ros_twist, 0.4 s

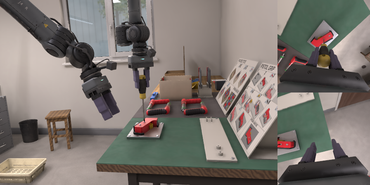R 210 -300 158, 41 7 -91, 17 -99 0, 52. L 202 -42 210, -1 2 -100, -70 -71 -1, 33. Base. Camera 632 -927 350, -45 88 -17, 90 44 -6

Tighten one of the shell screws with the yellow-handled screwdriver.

right_twist: {linear: {x: 0.000, y: 0.000, z: 0.000}, angular: {x: 0.00, y: 0.00, z: 0.00}}
right_gripper: {position: 0.052}
left_twist: {linear: {x: -0.002, y: 0.001, z: -0.003}, angular: {x: 0.01, y: 0.02, z: -1.87}}
left_gripper: {position: 0.000}
cmd_vel: {linear: {x: 0.000, y: 0.000}, angular: {z: 0.000}}
